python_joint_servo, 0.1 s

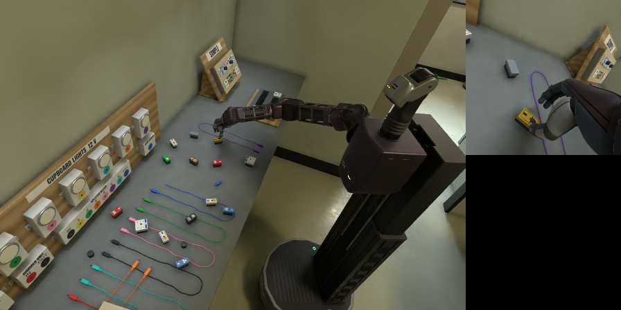R joints 51 49 -54 65 29 -77 84, 557 -452 66, 0 0 -100, 37 -93 0, 36, tips 13 15 104, 20 64 105, 5 64 105, -8 34 55, -18 33 50. Torso joints 743. Base. Camera 617 679 1026, -9 -71 -70, -99 3 10
arm.servo_j([0.882, 0.860, -0.946, 1.137, 0.504, -1.345, 1.468])
arm.gripper.move(0.036)
arm.move_thumb(0.013, 0.015, 0.104)
arm.move_index(0.020, 0.064, 0.105)
arm.move_middle(0.005, 0.064, 0.105)
arm.move_ring(-0.008, 0.034, 0.055)
arm.move_little(-0.018, 0.033, 0.050)
torso.move(0.743)
base.move(0.000, 0.000, 0.000)

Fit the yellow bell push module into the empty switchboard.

arm.servo_j([0.865, 0.825, -0.948, 1.077, 0.483, -1.315, 1.495])
arm.move_ring(-0.008, 0.034, 0.056)
